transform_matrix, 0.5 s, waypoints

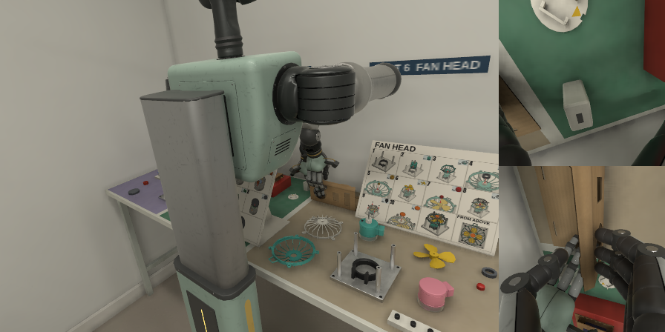R 520 36 105, 35 1 -94, -94 0 -35, 30, tips 0 -25 145, 23 23 147, 0 22 146, -23 22 146. L 587 168 16, 4 17 -99, 34 92 17, 126, tips 0 102 125, 23 -102 129, 0 -105 127, -23 -101 129. Base. Camera -481 -543 655, 66 65 -37, 66 -74 -12
right matrix: 0.001 -0.937 0.350 0.520 -1.000 0.001 0.005 0.036 -0.005 -0.350 -0.937 0.105; gripper: 0.030; thumb: 0.000 -0.025 0.145; index: 0.023 0.023 0.147; middle: 0.000 0.022 0.146; ring: -0.023 0.022 0.146
left matrix: -0.938 0.345 0.041 0.587 0.347 0.923 0.166 0.168 0.019 0.170 -0.985 0.016; gripper: 0.126; thumb: 0.000 0.102 0.125; index: 0.023 -0.102 0.129; middle: 0.000 -0.105 0.127; ring: -0.023 -0.101 0.129
base: 0.000 0.000 0.000

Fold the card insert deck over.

right matrix: 0.002 -0.929 0.371 0.492 -1.000 0.000 0.006 0.031 -0.005 -0.371 -0.929 0.093; gripper: 0.029; ring: -0.023 0.022 0.147
left matrix: -0.941 0.332 0.066 0.587 0.338 0.909 0.245 0.174 0.021 0.253 -0.967 0.022; thumb: 0.000 0.103 0.125; index: 0.023 -0.096 0.132; middle: 0.000 -0.103 0.127; ring: -0.023 -0.102 0.129
